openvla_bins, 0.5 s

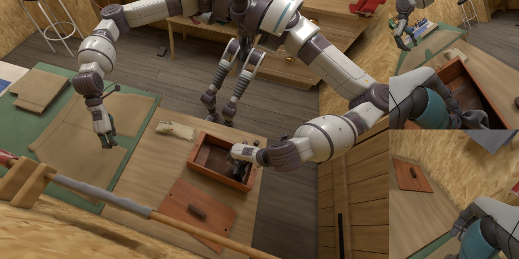R -369 40 831, 1 60 80, 20 79 -58, 36, tips 21 29 153, 30 86 154, 6 86 154. L 196 138 818, 4 49 87, 91 34 -23, 0, tips 21 -46 153, 31 -64 155, 6 -62 153. Camera 1690, 2 -48 -88

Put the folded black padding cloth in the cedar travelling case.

128 128 128 128 128 128 79 128 128 128 128 128 128 128 128 128 113 124 135 125 132 125 0 128 128 128 128 128 128 128 128 128
